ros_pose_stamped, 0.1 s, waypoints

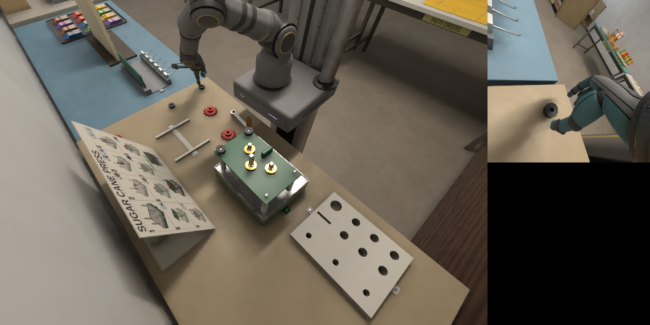R 162 -335 51, 0 0 -100, -83 -56 0, 37, tips 13 5 104, 13 73 106, 6 36 62. Base. Camera 654 456 718, -38 -40 -83, -71 70 -1
pose: {position: {x: 0.1625, y: -0.3347, z: 0.0507}, orientation: {x: 0.883, y: -0.469, z: -0.001, w: 0.001}}
gripper: {position: 0.0371}
thumb: {thumb_x: 0.0126, thumb_y: 0.0049, thumb_z: 0.1041}
index: {index_x: 0.0126, index_y: 0.0730, index_z: 0.1055}
middle: {middle_x: 0.0055, middle_y: 0.0362, middle_z: 0.0623}
base: {forward: 0.0000, left: 0.0000, turn_left: 0.000}

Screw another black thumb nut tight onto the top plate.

pose: {position: {x: 0.1647, y: -0.3359, z: 0.0464}, orientation: {x: 0.884, y: -0.468, z: -0.001, w: 0.001}}
gripper: {position: 0.0317}
thumb: {thumb_x: 0.0126, thumb_y: 0.0109, thumb_z: 0.1051}
index: {index_x: 0.0126, index_y: 0.0690, index_z: 0.1055}
middle: {middle_x: 0.0055, middle_y: 0.0362, middle_z: 0.0617}
base: {forward: 0.0002, left: -0.0006, turn_left: 0.000}
